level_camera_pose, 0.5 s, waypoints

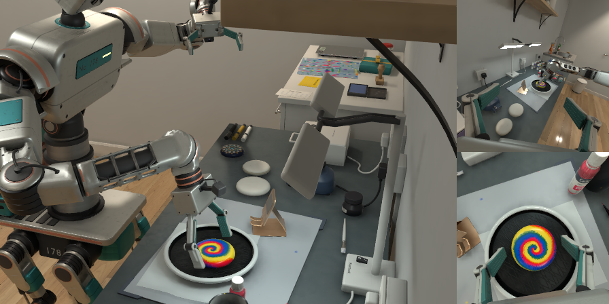R -30 774 1033, 30 94 -15, -45 0 -89, 128. L -34 439 1592, 20 29 -93, -98 4 -20, 144. Camera 816, 0 44 90, 100 -1 0
R492694508530594485455500411128 L492610648520529407402504480144

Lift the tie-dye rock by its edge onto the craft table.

R493694508530594485455500411090
